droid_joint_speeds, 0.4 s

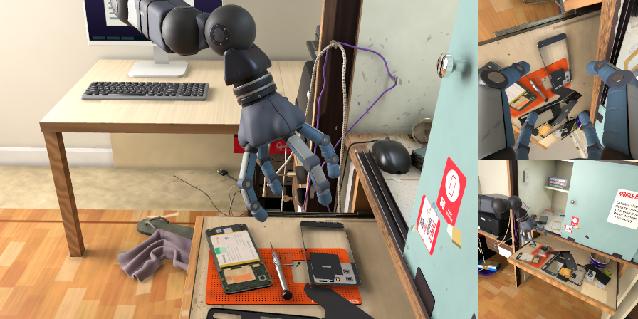R joints -57 -11 107 -33 -67 36, 101 330 113, 5 47 -88, 56 72 41, 120, tips 0 -68 147, 68 0 147, 0 68 147, -68 0 147. Torso joints 412. Base. Camera 669 509 488, -79 -38 -48, -44 90 0

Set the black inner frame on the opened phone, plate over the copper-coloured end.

[-0.06, 0.07, -0.27, 0.01, 0.17, -0.52, 0.20, 0.000, 0.000, 0.000, 0.000, 0.000, 0.000, 0.000, 0.000, 0.000, 0.000, 0.000, 0.000, 0.000, 0.000, 0.000, 0.000]
